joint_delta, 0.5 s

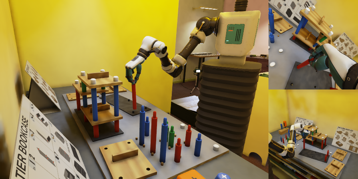R joints 21 25 105 9 -93 27, 508 -397 204, 0 -1 -100, 90 -44 0, 0, tips 14 39 124, 25 56 126, 6 50 125, -10 43 56, -22 41 51. Torso joints 447. Base. Camera 1281 143 450, -79 -54 -30, -57 82 1

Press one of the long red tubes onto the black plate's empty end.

R456509528491552525500t502509497i497490496m500499500r500500500l500500500 B500500500
